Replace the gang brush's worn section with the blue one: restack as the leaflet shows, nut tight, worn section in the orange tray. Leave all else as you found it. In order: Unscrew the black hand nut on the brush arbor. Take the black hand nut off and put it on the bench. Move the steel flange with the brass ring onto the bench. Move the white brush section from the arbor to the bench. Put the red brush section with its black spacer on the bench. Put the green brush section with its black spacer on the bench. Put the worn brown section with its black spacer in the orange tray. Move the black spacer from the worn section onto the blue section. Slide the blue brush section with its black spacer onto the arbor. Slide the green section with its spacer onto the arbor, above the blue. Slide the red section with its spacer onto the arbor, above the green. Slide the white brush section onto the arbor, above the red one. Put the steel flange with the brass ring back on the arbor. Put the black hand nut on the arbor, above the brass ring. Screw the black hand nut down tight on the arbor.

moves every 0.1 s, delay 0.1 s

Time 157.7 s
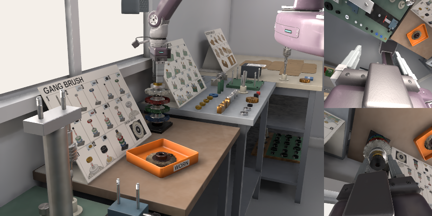C518 R494580589500600500542500409055e535472563 L487509404500600499509501600094e547419417

R501499499500444500500
R500499500500444500500
R501499500501443500500
R501499499501444500500
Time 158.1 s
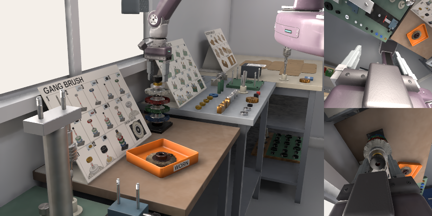C518 R494580589500600500595500470055e535472563 L487509404500600499509501600094e547419417

R501499499500445500500
R501499500500444500500
R501499500500444500500
R501498499500444500500
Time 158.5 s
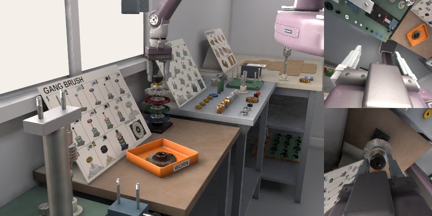C518 R494580589500600500587500549055e535472563 L487509404500600499509501600094e547419417

R501499499501445500500
R501499499501444500500
R501499499501443499500
R501499500500445499500
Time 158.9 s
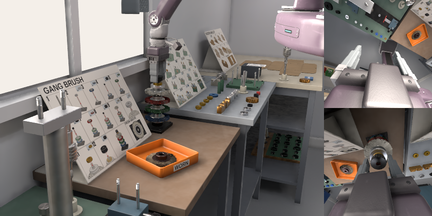C518 R494579589500600500524500597055e535472563 L487509404500600499509501600094e547419417

R502499500500444500500
R501498500500444500500
R501498499501444500500
R501499499501444500500
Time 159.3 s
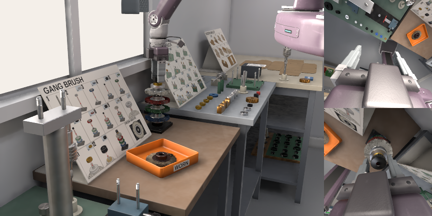C518 R494579589500600500446500584055e535472563 L487509404500600499509501600094e547419417

R501499499501443500500
R501499500500444500500
R501499500500444500500
R501499500501445500500
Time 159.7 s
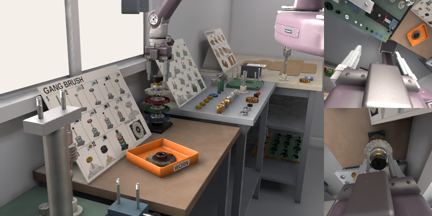C518 R494579589500600500401500516055e535472563 L487509404500600499509501600094e547419417

R501499499501444500500
R501499499500445500500
R501499499500453500500
R502499500500464500500
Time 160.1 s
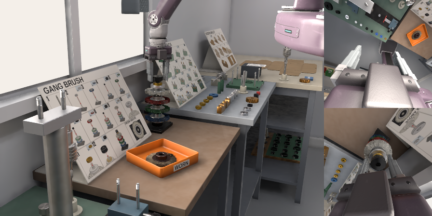C518 R494579589500600500418500443055e535472563 L487509404500600499509501600094e547419417

R502499499500479500500
hold
hold
R501498500500501500460
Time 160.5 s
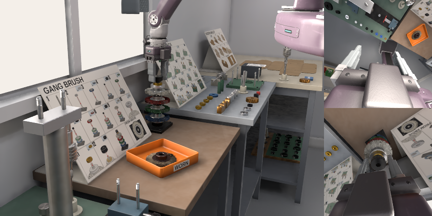C518 R494579589500600500430500429055e535472563 L487509404500600499509501600094e547419417

R501498500500500500460
R501499500500500500460
R501499500500500501490
R501499500500503501490
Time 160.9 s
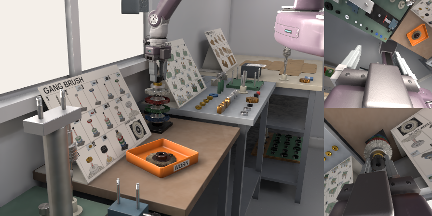C518 R494579589500600500430500429040e535472563 L487509404500600499509501600094e547419417

R501499500500514500490
R501499500500527500500
R501499500500541500500
R501499500500552500500
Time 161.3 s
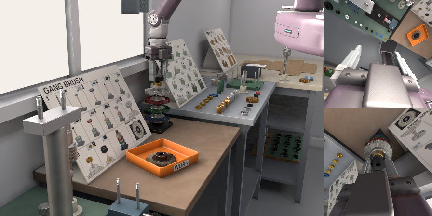C518 R494579589500600500409500459040e535472563 L487509404500600499509501600094e547419417

R501499500500555501500
R502499500500556501500
R502499500500556501500
R502499500500556501500
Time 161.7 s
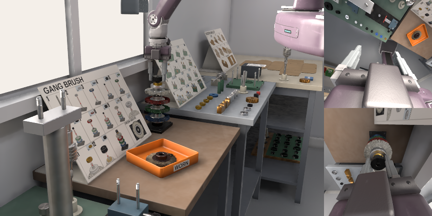C518 R493579589500600500408500539040e535472563 L487509404500600499509501600094e547419417

R503499500500556501500
R503499500500556501500
R503499499500556501500
R504499499500556500500
